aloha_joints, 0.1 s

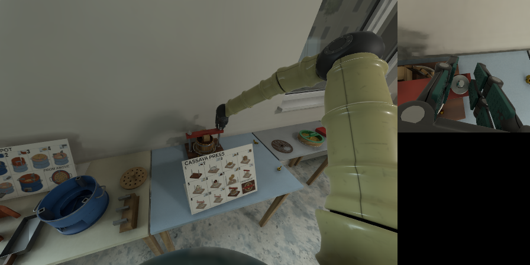R joints 128 27 25 97 74 35 93, 920 -286 240, 59 -16 -79, -26 -96 0, 29. Torso joints 655. Base. Camera 136 -13 778, 79 -11 -60, -14 -99 0
[2.233, 0.463, 0.432, 1.699, 1.291, 0.612, 1.627, 0.26, 0.655, 0.000, 0.000, 0.000]

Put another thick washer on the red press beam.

[2.228, 0.462, 0.432, 1.697, 1.292, 0.611, 1.627, 0.00, 0.655, 0.000, 0.000, 0.000]
